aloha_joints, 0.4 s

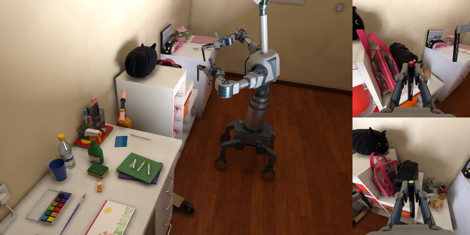R joints 124 56 -90 138 39 -69 -100, 550 -140 286, 92 25 -29, 26 -96 0, 14. L joints 108 58 -102 141 -6 -50 -84, 534 81 198, 84 -54 -8, -54 -84 1, 14. Torso joints 168. Base. Camera 210 1997 1053, 21 -79 -58, -96 -28 4
[1.884, 1.018, -1.775, 2.460, -0.096, -0.873, -1.471, 0.15, 2.167, 0.981, -1.568, 2.411, 0.675, -1.208, -1.747, 0.15, 0.168, 0.000, 0.000, 0.000]

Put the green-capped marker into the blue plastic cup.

[1.884, 1.020, -1.775, 2.459, -0.098, -0.870, -1.470, 0.09, 2.168, 0.980, -1.568, 2.412, 0.676, -1.211, -1.746, 0.09, 0.168, 0.000, 0.070, 0.001]
